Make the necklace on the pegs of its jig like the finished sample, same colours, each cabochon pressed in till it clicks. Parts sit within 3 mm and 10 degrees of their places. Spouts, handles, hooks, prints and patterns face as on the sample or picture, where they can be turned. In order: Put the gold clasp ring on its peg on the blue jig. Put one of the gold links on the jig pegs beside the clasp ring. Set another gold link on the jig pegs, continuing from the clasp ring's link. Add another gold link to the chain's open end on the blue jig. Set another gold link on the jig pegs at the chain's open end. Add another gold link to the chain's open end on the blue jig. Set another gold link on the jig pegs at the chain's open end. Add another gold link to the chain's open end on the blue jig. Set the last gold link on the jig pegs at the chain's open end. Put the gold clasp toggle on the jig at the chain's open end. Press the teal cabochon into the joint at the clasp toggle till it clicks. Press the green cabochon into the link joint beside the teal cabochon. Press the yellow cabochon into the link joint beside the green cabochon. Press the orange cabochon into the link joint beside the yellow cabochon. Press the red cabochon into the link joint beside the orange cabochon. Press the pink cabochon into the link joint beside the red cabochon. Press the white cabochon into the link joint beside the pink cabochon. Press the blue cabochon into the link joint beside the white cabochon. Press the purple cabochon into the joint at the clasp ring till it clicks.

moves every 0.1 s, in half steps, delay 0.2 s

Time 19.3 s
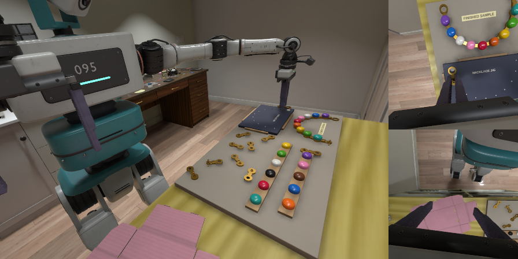C528 R437546315500600500572500569128e381496268 L601590459500600500439500421010e526519470

hold
L502502496500498500500
L502504496
L502506498
L500506500
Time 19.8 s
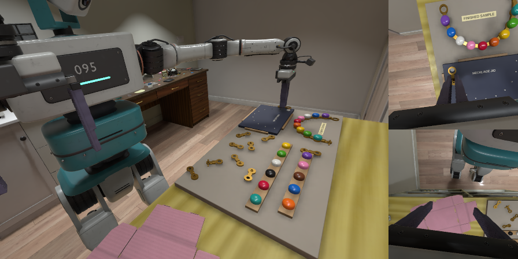C528 R437546315500600500572500569128e381496268 L601590458500600500439500421010e527520469

L500506500
L500506500
L500506500
L500506500
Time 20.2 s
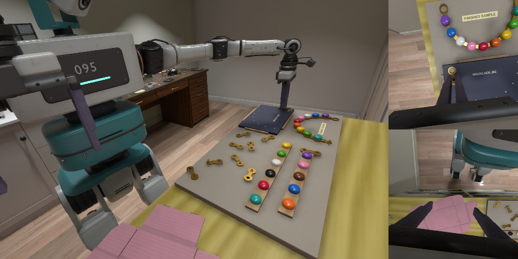C528 R437546315500600500572500569128e381496268 L601592458500600500439500420010e527520469

L500506500
hold
hold
hold
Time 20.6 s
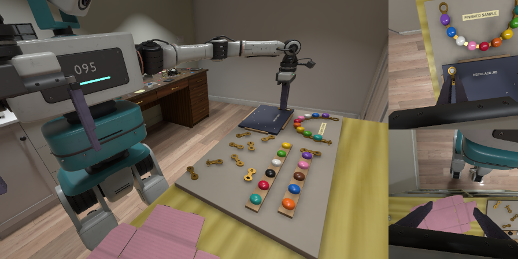C528 R437546315500600500572500569128e381496268 L601593458500600500439500420010e527520469

L500500500500500500521
hold
hold
hold
hold
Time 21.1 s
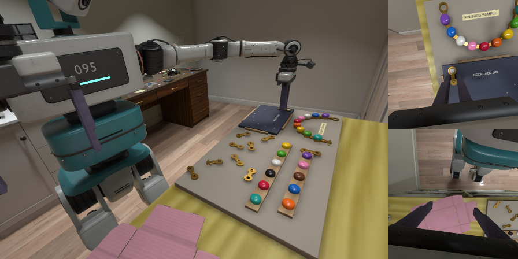C528 R437546315500600500572500569128e381496268 L601593458500600500439500421031e527520469

hold
L500496500
L500486500
L500476500
L500468500
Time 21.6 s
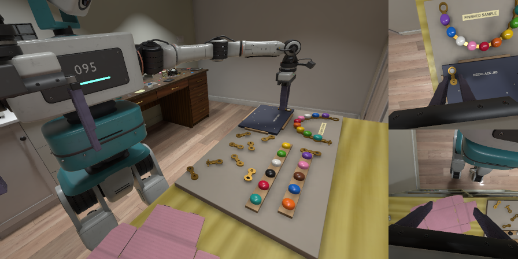C528 R437546315500600500572500569128e381496268 L601592458500600500439500421031e527520469

L498472494
L497482484500504500500
L490490457500512500500
L483496419500520500500
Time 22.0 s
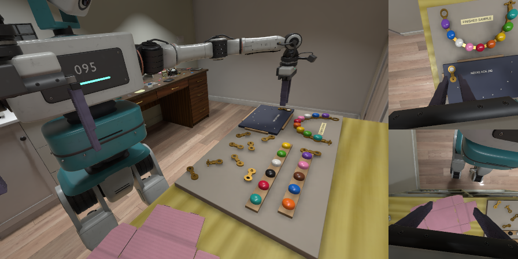C528 R437546315500600500572500569128e381496268 L601586457500600500438500421031e527519469

L474500388500526500500
L469500370500532500500
L468500362500534500500
L468502360498534502500
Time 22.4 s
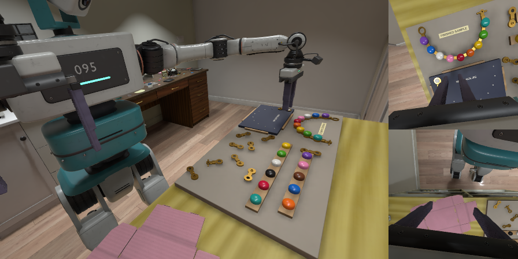C528 R437546315500600500572500569128e381496268 L596585434501600501424501435031e528520467

L468500360498534502500
L470500360500534500500e530502432
L470502364500532500500e528502424
L471504372498530500500
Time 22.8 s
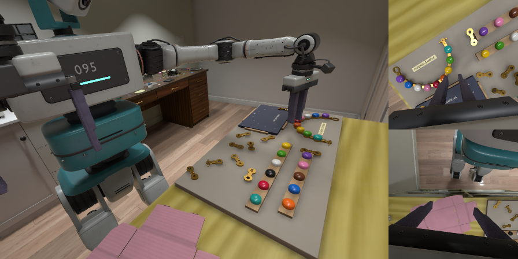C528 R437546315500600500572500569128e381496268 L589586403500600501410501457031e534521454

L476512398498524502500
L486516435500516500500
L494516468500510500500
L497512488498504500500
